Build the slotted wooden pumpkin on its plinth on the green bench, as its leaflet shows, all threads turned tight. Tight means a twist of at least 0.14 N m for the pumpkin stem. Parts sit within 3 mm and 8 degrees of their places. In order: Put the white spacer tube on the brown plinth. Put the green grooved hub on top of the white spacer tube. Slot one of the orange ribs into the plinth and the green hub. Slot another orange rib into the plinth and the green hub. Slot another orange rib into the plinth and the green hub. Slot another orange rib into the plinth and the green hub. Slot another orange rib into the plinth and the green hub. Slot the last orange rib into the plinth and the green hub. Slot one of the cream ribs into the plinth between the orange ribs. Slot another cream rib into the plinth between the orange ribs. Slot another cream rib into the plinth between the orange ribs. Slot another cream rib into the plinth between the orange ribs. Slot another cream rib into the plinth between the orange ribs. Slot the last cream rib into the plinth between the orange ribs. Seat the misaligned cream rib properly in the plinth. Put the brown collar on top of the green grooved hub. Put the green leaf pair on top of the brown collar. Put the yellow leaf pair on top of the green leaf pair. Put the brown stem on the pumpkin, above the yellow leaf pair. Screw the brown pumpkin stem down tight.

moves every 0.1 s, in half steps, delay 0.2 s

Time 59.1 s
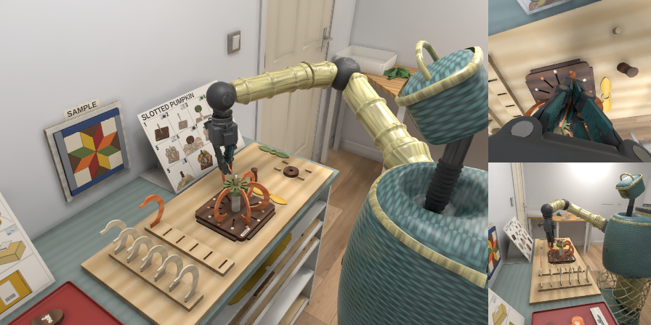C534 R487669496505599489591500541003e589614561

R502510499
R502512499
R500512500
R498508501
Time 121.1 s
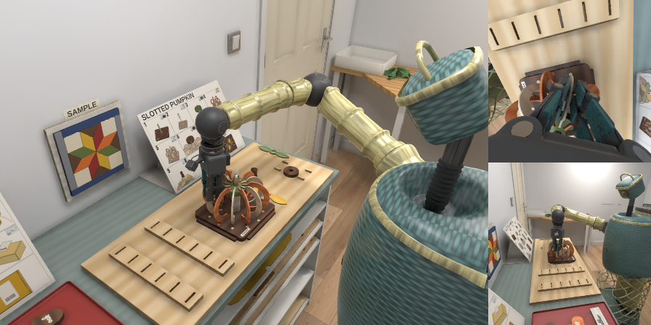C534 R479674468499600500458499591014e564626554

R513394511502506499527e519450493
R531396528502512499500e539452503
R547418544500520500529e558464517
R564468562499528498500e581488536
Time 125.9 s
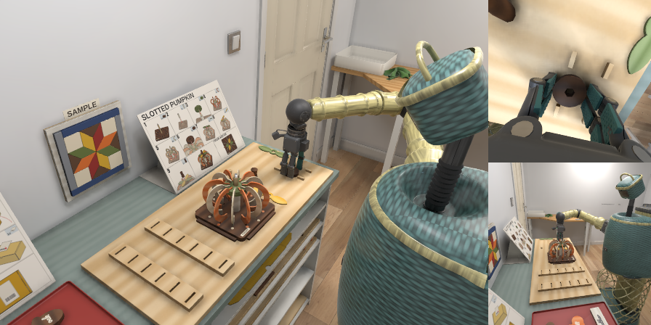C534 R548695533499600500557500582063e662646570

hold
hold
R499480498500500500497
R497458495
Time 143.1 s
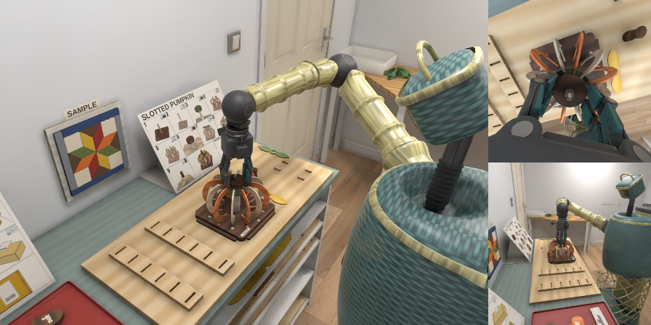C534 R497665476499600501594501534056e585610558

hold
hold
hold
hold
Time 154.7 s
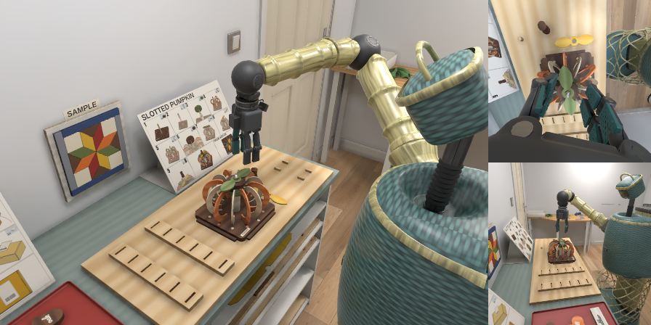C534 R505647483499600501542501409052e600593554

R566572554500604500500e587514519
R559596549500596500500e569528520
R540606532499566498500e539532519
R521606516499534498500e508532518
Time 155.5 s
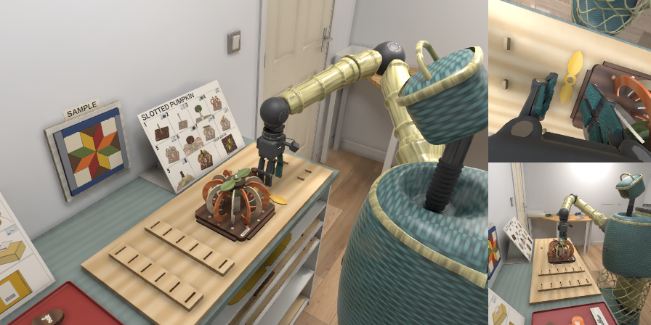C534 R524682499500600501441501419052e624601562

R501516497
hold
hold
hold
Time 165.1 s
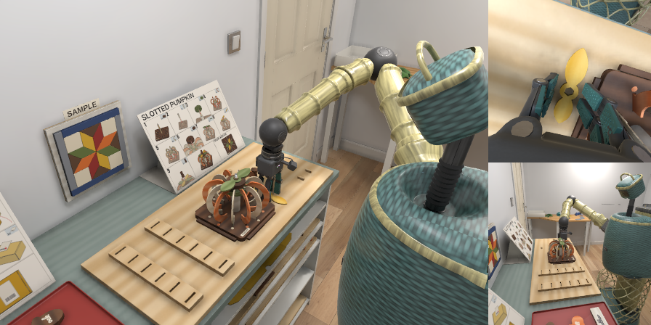C534 R524697498499600500441500419051e620606564

R499480498
R499466498
R499466498
R500480500e506498499
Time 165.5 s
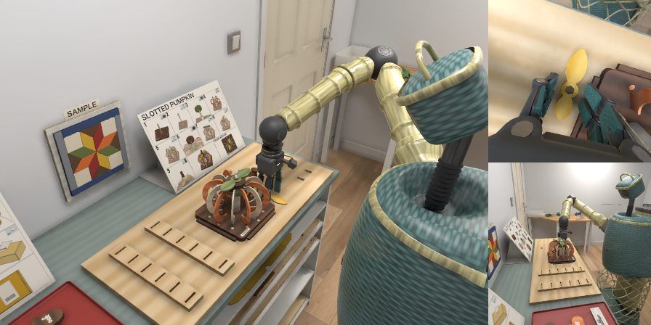C534 R524694498500600501441500419052e620605563

hold
hold
hold
R499508498500500500497
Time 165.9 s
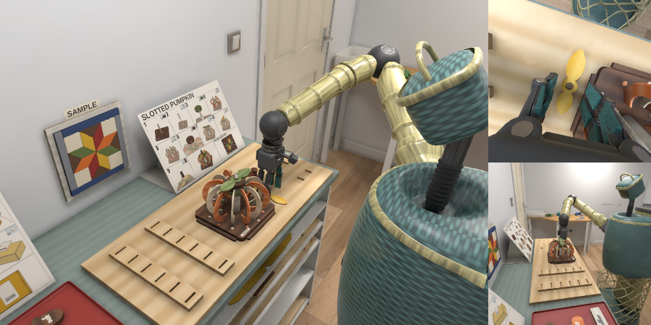C534 R524690499500600501441501419052e621603563

R500516500500498500492
R500524500
R499526498
R499524498
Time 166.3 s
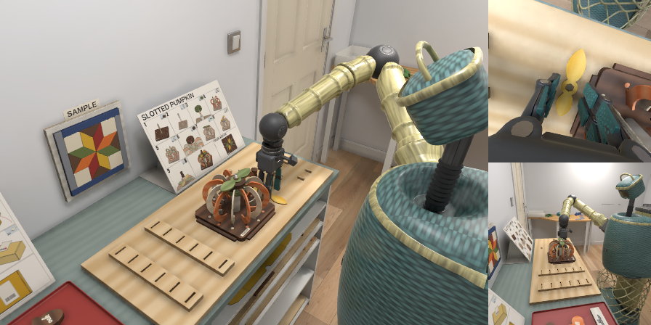C534 R524693498500600501441501419044e621604563

R500518500
R501518502502500499460
R503518501502500499460
R501518502503500498465
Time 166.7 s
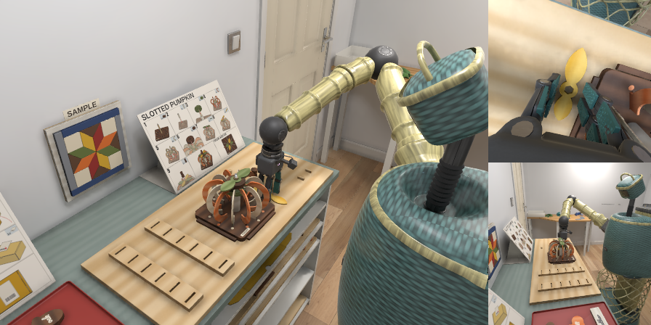C534 R524695498499600500442499419043e620605563

hold
hold
hold
hold
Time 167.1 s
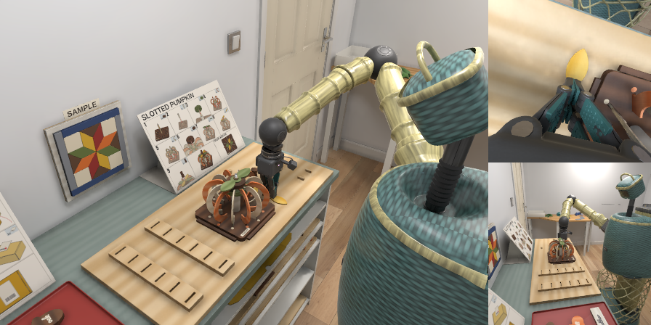C534 R524696498500600501442501419000e619605563

hold
hold
hold
R499512498501500502540
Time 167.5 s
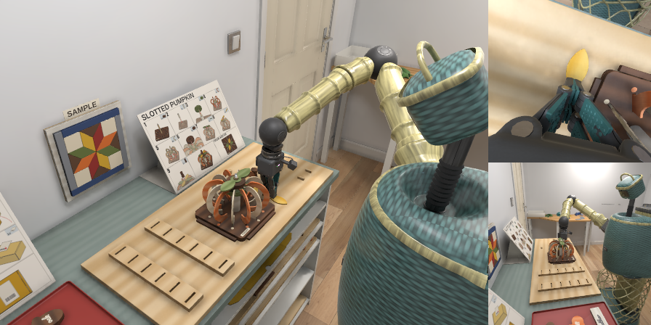C534 R524696498500600501442501419000e619605563

R499512498501500502540
R497512499500500500540
R498514501500500500540
R500514500501500502518
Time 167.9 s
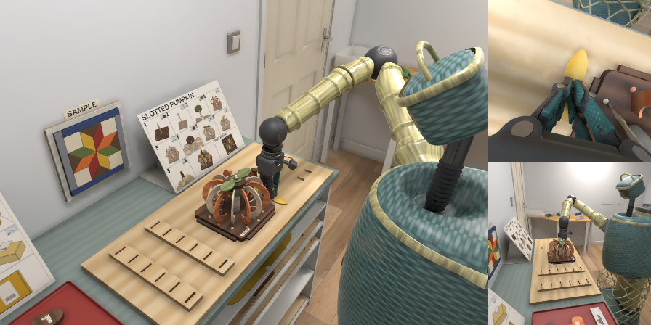C534 R524696498500600501442501419020e619604563

R500512500500502500500e496510505
hold
hold
hold
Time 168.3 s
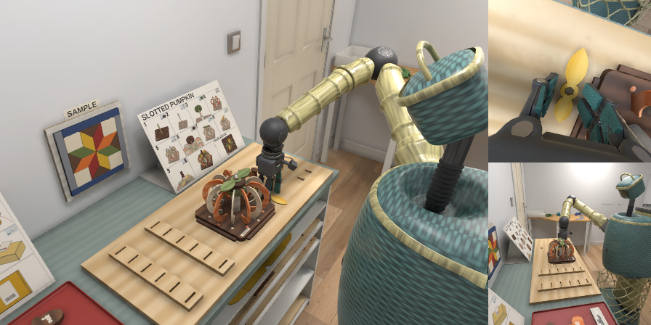C534 R524696498499600500441500419051e620605564

R500498500
R500482500
R500470500
R499468498
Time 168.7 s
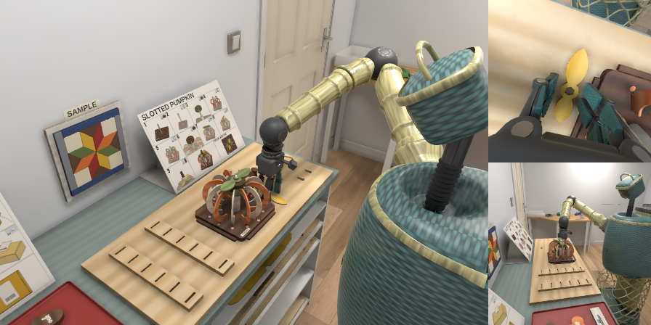C534 R524695498499600500441500419051e620606564

R500480500
R500494500
hold
hold
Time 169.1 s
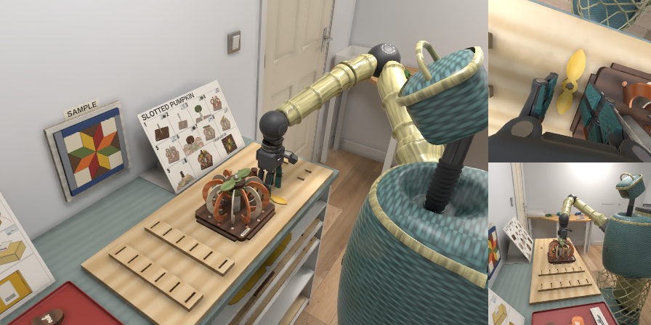C534 R524690498500600501441501419052e621603562

R499506498500500500497e498510504
R499516498500500500493
R500524500
R497526499500500500497
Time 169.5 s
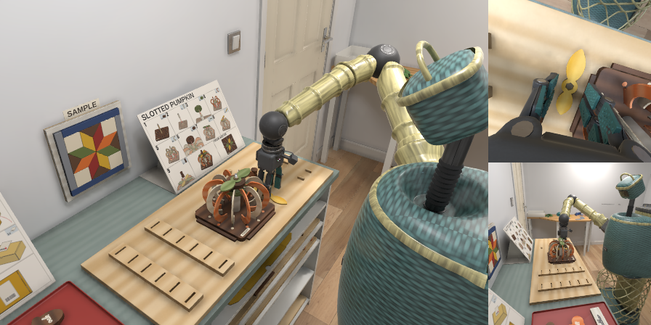C534 R524691498500600501441501419046e621603563

R499524498
R500518500
R500518500500500500460
R500518500502500499460
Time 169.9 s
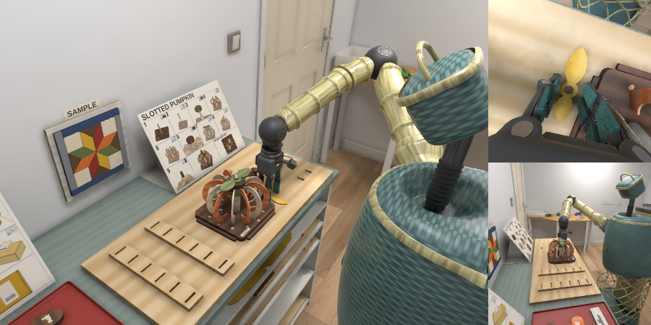C534 R524695498499600501441500419042e619605563

R505518504503500498465
hold
hold
hold
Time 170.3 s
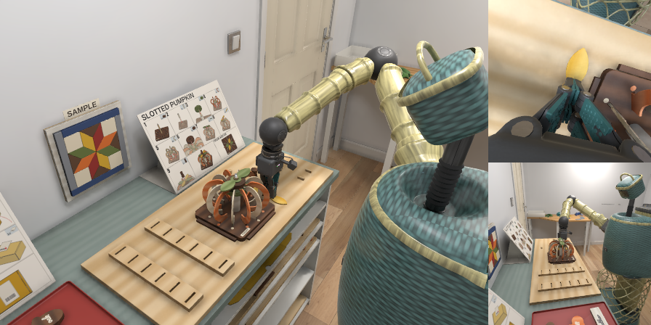C534 R524696498499600500441500419000e620605563

hold
hold
R499510498503500501540
R499510498501500502540
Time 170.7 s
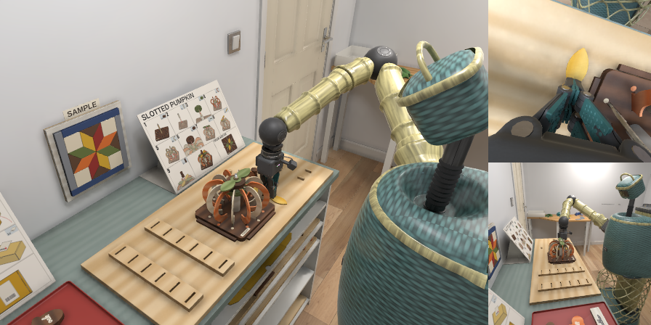C534 R524696498500600501441500419000e619605563

R499510498500500500540
R500514500500500500539
hold
hold
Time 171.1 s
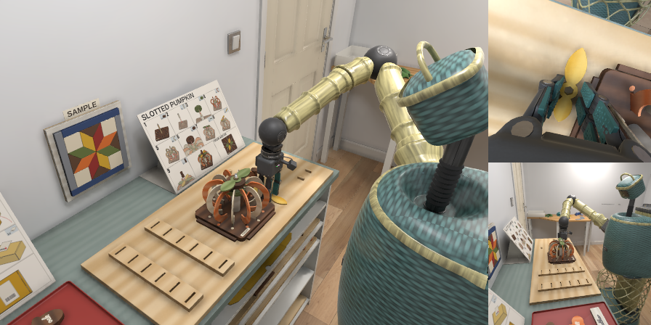C534 R524696498500600501441501419046e619605563

R500512500
hold
hold
R501498502e495498499
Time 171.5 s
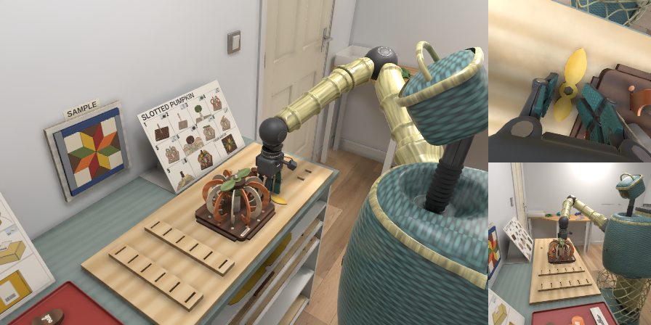C534 R524696498499600500441499419051e620605563

R501484502e499494498
R500470500e503488494
R499466498e505486493
R499480498
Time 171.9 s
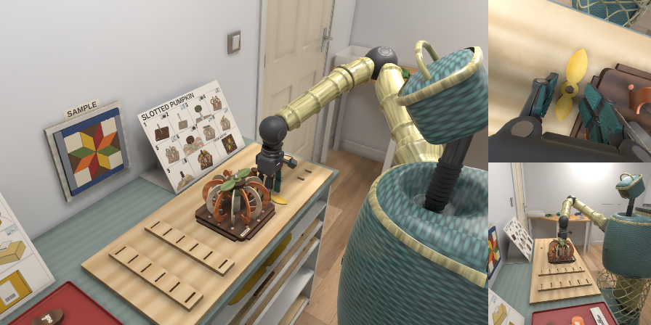C534 R524694498499600500441500419051e620605564

hold
R500500500
hold
R500500500500500500497
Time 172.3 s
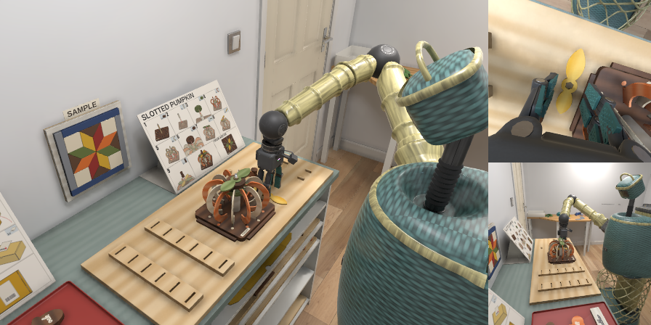C534 R524690498500600501441500419052e621603563

R500508500
R499516498500500500493
R499522498
R500526500
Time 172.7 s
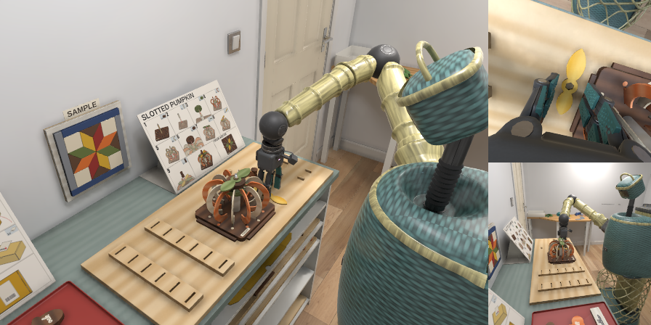C534 R524691498500600501441500419046e621603563

R502524499
R502518499
R502518499502500499460
R502518499502500499460
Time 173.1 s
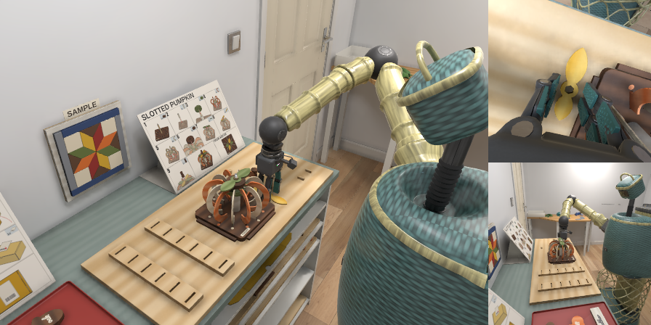C534 R524695498499600500441500419045e620605563

R503516501503500498465
R499514498
hold
hold
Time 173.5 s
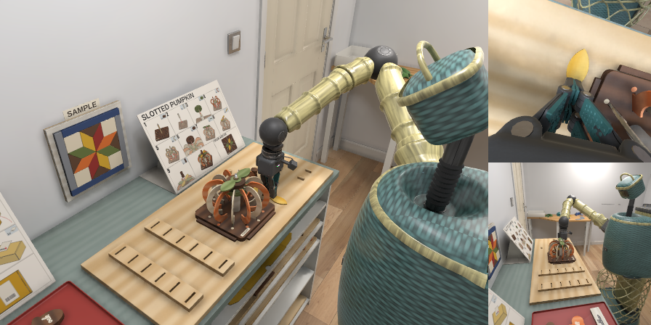C534 R524696498500600501441501419000e619605563

hold
hold
R499510498501500502540
R496510498501500502540
